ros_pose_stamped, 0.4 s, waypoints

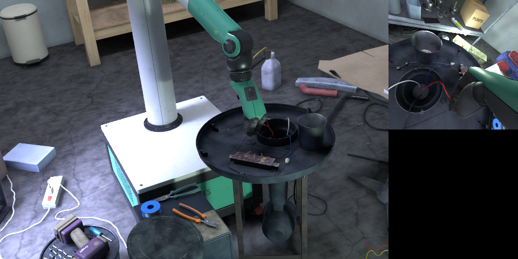R 406 109 499, -37 -4 -93, 93 -8 -37, 0, tips 21 50 153, 25 68 155, 9 55 80. Camera 1606 -486 1303, -81 29 -51, 39 91 -11
pose: {position: {x: 0.4057, y: 0.1090, z: 0.4992}, orientation: {x: -0.721, y: -0.667, z: 0.151, w: 0.114}}
gripper: {position: 0.0000}
thumb: {thumb_x: 0.0210, thumb_y: 0.0501, thumb_z: 0.1528}
index: {index_x: 0.0246, index_y: 0.0678, index_z: 0.1548}
middle: {middle_x: 0.0088, middle_y: 0.0553, middle_z: 0.0796}

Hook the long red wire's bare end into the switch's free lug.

pose: {position: {x: 0.4243, y: 0.1002, z: 0.5000}, orientation: {x: -0.654, y: -0.728, z: 0.141, w: 0.151}}
thumb: {thumb_x: 0.0223, thumb_y: 0.0614, thumb_z: 0.1489}
index: {index_x: 0.0264, index_y: 0.0563, index_z: 0.1508}
middle: {middle_x: 0.0088, middle_y: 0.0553, middle_z: 0.0794}
